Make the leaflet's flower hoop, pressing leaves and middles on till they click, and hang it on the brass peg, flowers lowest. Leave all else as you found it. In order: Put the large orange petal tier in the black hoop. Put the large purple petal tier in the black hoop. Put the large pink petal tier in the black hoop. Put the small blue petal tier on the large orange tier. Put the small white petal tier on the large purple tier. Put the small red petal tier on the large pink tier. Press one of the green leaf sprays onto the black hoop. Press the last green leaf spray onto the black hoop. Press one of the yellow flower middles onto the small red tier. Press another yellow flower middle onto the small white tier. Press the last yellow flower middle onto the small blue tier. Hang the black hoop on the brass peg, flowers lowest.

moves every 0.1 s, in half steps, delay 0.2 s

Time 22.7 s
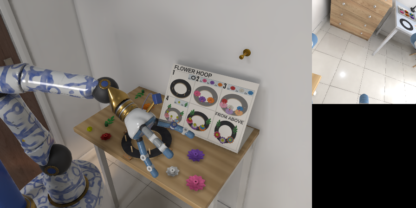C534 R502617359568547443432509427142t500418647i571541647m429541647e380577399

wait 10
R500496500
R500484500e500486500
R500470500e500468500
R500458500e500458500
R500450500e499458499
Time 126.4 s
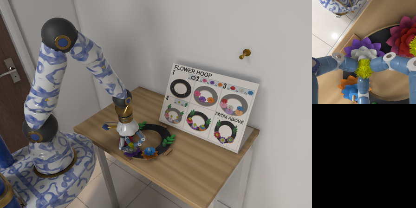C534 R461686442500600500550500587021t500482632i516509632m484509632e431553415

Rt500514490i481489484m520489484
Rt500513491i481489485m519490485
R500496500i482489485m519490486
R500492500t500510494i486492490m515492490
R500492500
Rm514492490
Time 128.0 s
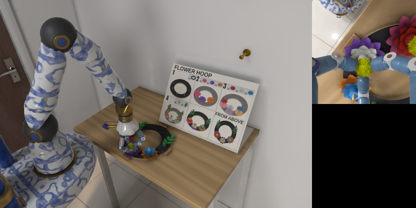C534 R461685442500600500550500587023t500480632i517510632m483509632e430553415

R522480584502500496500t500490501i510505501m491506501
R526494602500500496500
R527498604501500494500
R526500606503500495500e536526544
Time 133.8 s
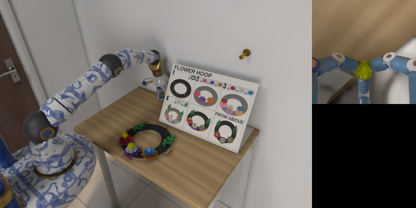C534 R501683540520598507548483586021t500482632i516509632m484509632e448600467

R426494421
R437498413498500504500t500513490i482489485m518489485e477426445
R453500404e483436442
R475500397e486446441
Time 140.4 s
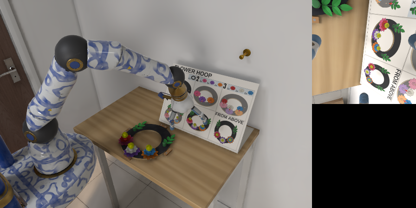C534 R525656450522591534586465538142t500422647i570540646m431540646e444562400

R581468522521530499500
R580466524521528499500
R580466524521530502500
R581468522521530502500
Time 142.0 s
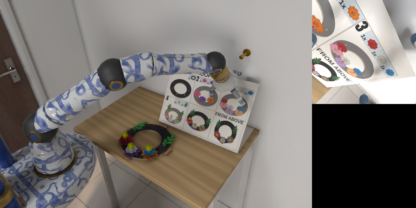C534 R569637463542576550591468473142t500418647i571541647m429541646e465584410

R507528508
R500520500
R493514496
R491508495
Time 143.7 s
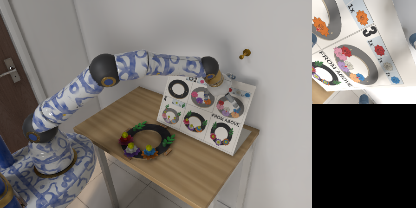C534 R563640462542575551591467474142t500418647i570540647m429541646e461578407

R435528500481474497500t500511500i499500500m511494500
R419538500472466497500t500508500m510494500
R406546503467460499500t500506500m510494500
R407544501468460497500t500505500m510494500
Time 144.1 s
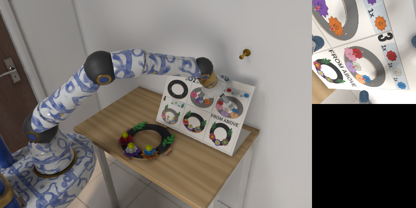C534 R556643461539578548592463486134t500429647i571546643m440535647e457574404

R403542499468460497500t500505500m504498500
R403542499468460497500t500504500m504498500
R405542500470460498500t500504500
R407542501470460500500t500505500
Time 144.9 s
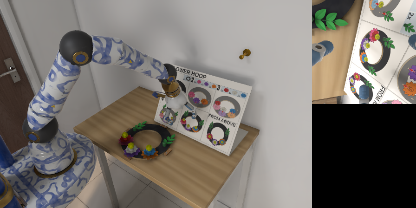C534 R515663461520594527577468555112t500442647i568540646m452528647e443561409

R407544501476456508500t500499500i496497500
R410544500476456508500t500500499i496497498
R417552500477458509500t500502500i493496499m497502500e509508523
R428556501482460509500t500503500i491495499
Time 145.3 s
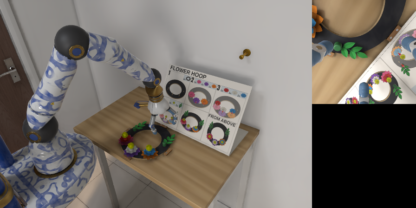C534 R492674461509599513552485584105t500440647i561535648m455526647e439558415

R450550501486468509500t500504500i490495500
R466538500490478506500t500503500i496498500
R484520501495490504500t500502500i495498500
Rt500506500i489494500m511494499
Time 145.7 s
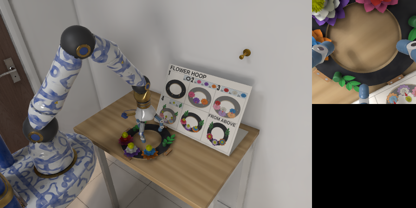C534 R478685461501600502529498596096t500444647i550529647m454527647e443561419

Rt500518498i475485496m525486495
R500500500500500500500t500499500i498498500m501499500
Rt500495500i507504500m491505501
Rm484509502
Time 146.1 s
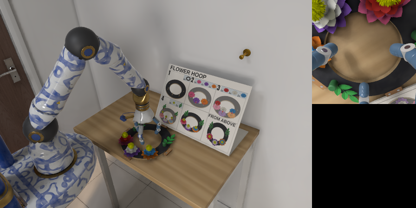C534 R476686461500600501526500597076t500451646i540523646m463522646e444562419

hold
Rt500500501i502501500m498501500
R500512500498498499500t500495500i505503500m495503500
R499528497
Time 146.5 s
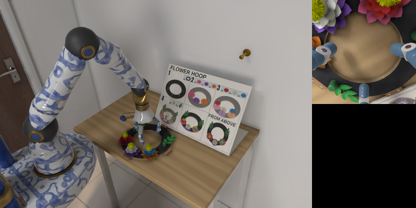C534 R476686461500600500526500597091t500447646i546527646m454527647e444562419

R499536497500498500500
R498534499500498500500
R498522499
hold
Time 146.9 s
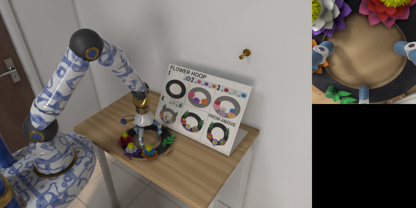C534 R476691460500600500525500597099t500442647i550529647m450529647e447564421

hold
hold
Rt500490500i509505500m490506500
Ri511506499m487507498
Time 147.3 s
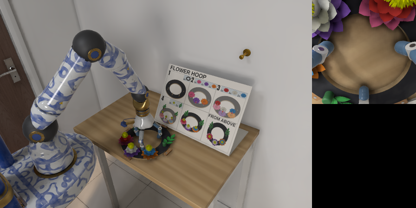C534 R476694460501600500524500597100t500442646i551530646m450529646e448565422

Rt500490500i513508498m484509497
R502504501t500491500i511506499m483509496
Rt500489499i511507498m483509495
Rt500486497i512508497m483510495
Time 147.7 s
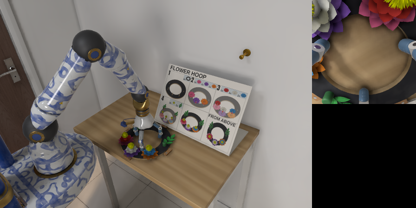C534 R476694460501600500524500597112t500436647i556532647m445532646e448565422

Rt500482496i515510496m482511495
Rt500479494i517511495
Rt500476492i518512494m482512494
Rt500474490m483513494
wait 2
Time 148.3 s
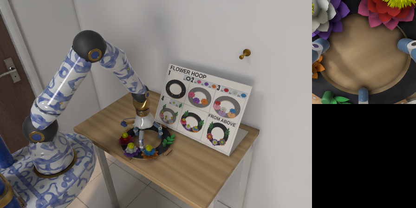C534 R476693461500600500524500597112t500435647i556531647m445530646e448565422

R501488498
R501468498
R501442498
R507424499501498498500
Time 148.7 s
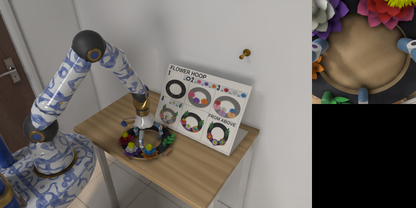C534 R477692461500600501524499597112t500434645i556530647m445530646e448565421

R530418500508496489500
R555422499516494477500
R568430499521494473500
R571436498524492472500
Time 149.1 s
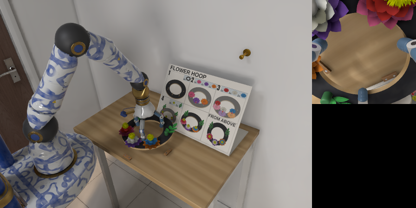C534 R481676460507600505522494597112t500433645i556530647m445529646e439558417

R573440498525492470500
R573440498523494469500
R573440498523494469500
R573440498525492470500
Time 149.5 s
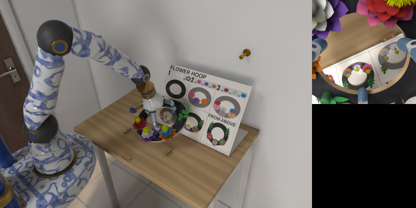C534 R497663461527594522513474596112t500433645i556530647m445529646e431553409

R573440498525492470500
R575440499526492468500
R572442499526492468500
R573440498526494468500
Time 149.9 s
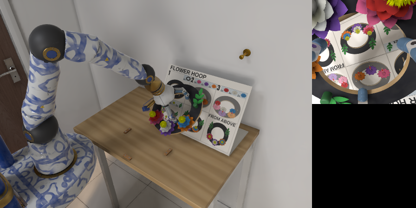C534 R513649461545580539499456590112t500433645i556529647m445529646e430553399

R573440498525494470500
R575442499525492470500
R575442499526492468500
R575442499526492468500
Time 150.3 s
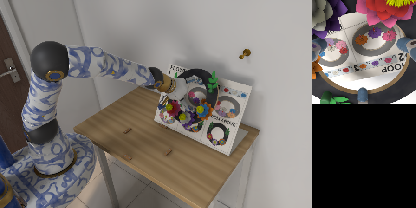C534 R531635461559558556481442579112t500433645i556529647m445529646e437563381

R574442500526492468500
R574444500525492470500
R574444500525492470500
R574444500526492468500
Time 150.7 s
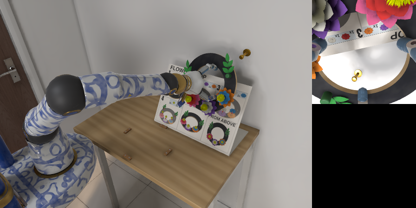C534 R548621462565533568462436567112t500433645i556529647m445529646e447580367

R572446499525494470500
R568450499524494472500
R554462501519494476500
R540478501515496485500
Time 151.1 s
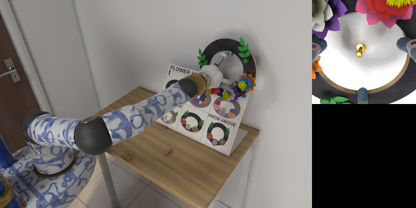C534 R563608462565506575444436553113t500432645i556529647m445529646e459608362

R520488501509498491500
R505496503
hold
hold
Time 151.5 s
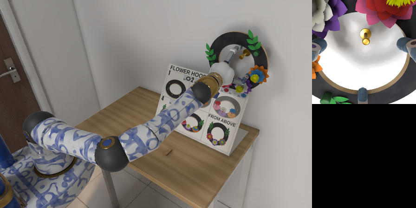C534 R569605461564496577439438548113t500432645i556529647m445529646e464620365

hold
hold
R503478511502498501500
R511458526503494499500
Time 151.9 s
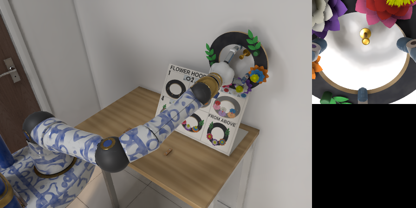C534 R569605462564496577439437548112t500432645i556529647m445529646e464621365

R528460546501494498500
R544476559
R550488564
R547496561500500500500
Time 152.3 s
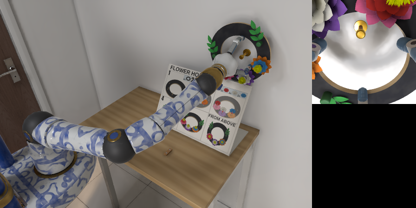C534 R574597470561495579437437545112t500432645i556529647m445529646e470620377

R539500550
R533506535
R528528512497502496500
R526552493495502493500
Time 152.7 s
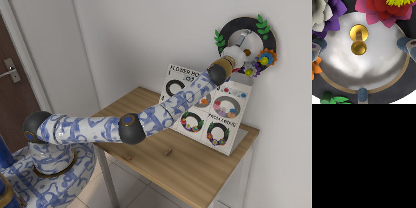C534 R582597481560495579436437545112t500432645i556529647m445529646e475621391

R524568483494502490500
R523568482494502490500
R517560484495502493500
R514548487496502495500
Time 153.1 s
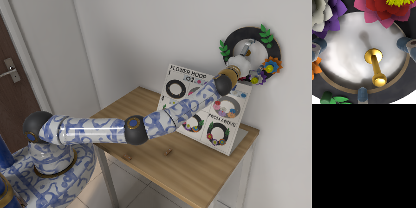C534 R589610479561495579433444548112t500432645i556529647m445529646e477630398

R508528493
hold
R500498500500500500500
hold
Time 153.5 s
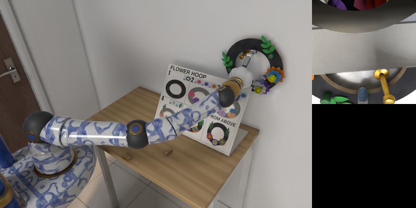C534 R591617477561495579432446550112t500432645i556529647m445529646e477634400

hold
hold
hold
R498498499
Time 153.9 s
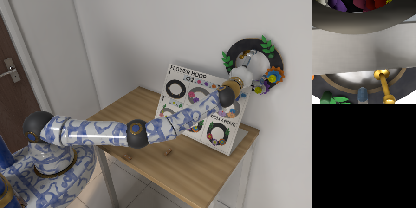C534 R591617477561495579432446550112t500432645i556529647m445529646e477634400

hold
R499498497
hold
hold
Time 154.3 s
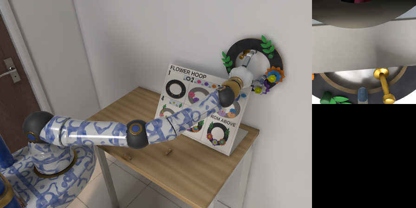C534 R591617477561495579432446550112t500432645i556529647m445529646e477634400

hold
Rt500511501i496501499m508498501
Rt500517501i491498499m513495501
Ri490497499m514495501
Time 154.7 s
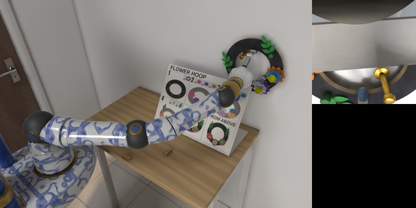C534 R591617477561495579432446550112t500433645i556529647m446529646e477634399

Rt500511501i489495500m511495500
Ri489494500m509495493
Rt500502500i489494497m504498496
Rt500503500i489494494m504497494
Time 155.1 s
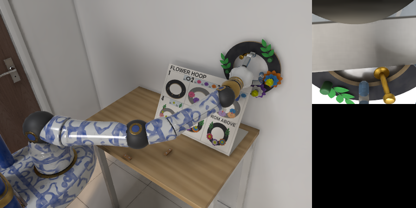C534 R591617477561495579432446550080t500450647i544525646m463521645e477634399

Rt500507498i495497497m502499497
Rt500511493i496498495
Rt500511499i487493496m512493496
Rt500522496i474485485m523487488
